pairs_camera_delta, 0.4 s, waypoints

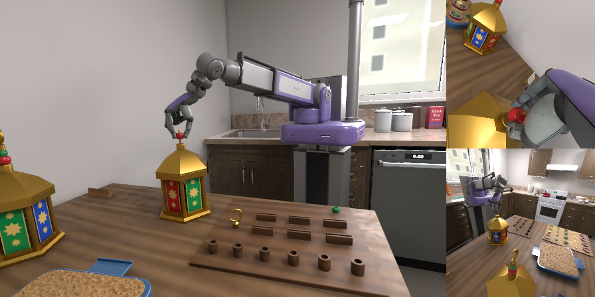R -140 -45 759, 5 98 19, -98 2 18, 19, tips 15 27 122, 24 60 122, 6 62 123, -8 29 66, -17 31 59. Base. Camera 1200, -6 -98 -19

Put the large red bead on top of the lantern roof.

position x=+1 y=+12 z=+2 grip=+1 thumb thumb_x=+0 thumb_y=-1 thumb_z=+0 index index_x=+0 index_y=+1 index_z=+0 middle middle_x=+0 middle_y=+1 middle_z=+0 ring ring_x=+0 ring_y=+1 ring_z=-1 little little_x=+0 little_y=+0 little_z=+0 | base forward=+0 left=+0 turn_left=+0.0
